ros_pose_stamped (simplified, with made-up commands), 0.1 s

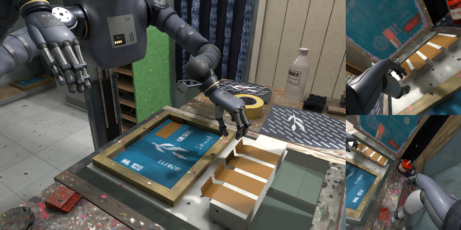R 463 -398 337, 0 0 -100, 100 0 0, 96, tips 15 -12 123, 21 106 124, 4 106 125, -13 107 122, -28 104 102. L 663 -32 107, 24 1 -97, -97 -5 -24, 28, tips 15 -26 124, 24 -69 125, 7 -69 125, -10 -40 66, -21 -39 59. Base. Camera 999 -634 538, -61 63 -48, 72 69 -1
right_pose: {position: {x: 0.4630, y: -0.3977, z: 0.3375}, orientation: {x: -0.707, y: -0.707, z: 0.001, w: 0.000}}
right_gripper: {position: 0.0960}
right_thumb: {thumb_x: 0.0149, thumb_y: -0.0120, thumb_z: 0.1231}
right_index: {index_x: 0.0211, index_y: 0.1056, index_z: 0.1242}
right_middle: {middle_x: 0.0039, middle_y: 0.1063, middle_z: 0.1253}
right_ring: {ring_x: -0.0125, ring_y: 0.1067, ring_z: 0.1216}
right_little: {little_x: -0.0282, little_y: 0.1043, little_z: 0.1022}
left_pose: {position: {x: 0.6628, y: -0.0323, z: 0.1072}, orientation: {x: -0.721, y: 0.683, z: -0.081, w: 0.087}}
left_gripper: {position: 0.0280}
left_thumb: {thumb_x: 0.0153, thumb_y: -0.0258, thumb_z: 0.1245}
left_index: {index_x: 0.0238, index_y: -0.0687, index_z: 0.1249}
left_middle: {middle_x: 0.0065, middle_y: -0.0688, middle_z: 0.1252}
left_ring: {ring_x: -0.0099, ring_y: -0.0401, ring_z: 0.0657}
left_little: {little_x: -0.0214, little_y: -0.0392, little_z: 0.0594}
base: {forward: 0.0000, left: 0.0000, turn_left: 0.000}

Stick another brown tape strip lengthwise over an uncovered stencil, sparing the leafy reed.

right_pose: {position: {x: 0.4631, y: -0.3978, z: 0.3376}, orientation: {x: -0.707, y: -0.708, z: 0.000, w: 0.001}}
left_pose: {position: {x: 0.6824, y: -0.0313, z: 0.1025}, orientation: {x: -0.746, y: 0.654, z: -0.084, w: 0.097}}
left_gripper: {position: 0.0281}
left_thumb: {thumb_x: 0.0149, thumb_y: -0.0255, thumb_z: 0.1243}
left_middle: {middle_x: 0.0065, middle_y: -0.0685, middle_z: 0.1251}
left_ring: {ring_x: -0.0101, ring_y: -0.0399, ring_z: 0.0657}
left_little: {little_x: -0.0212, little_y: -0.0392, little_z: 0.0593}
base: {forward: 0.0001, left: 0.0000, turn_left: 0.000}
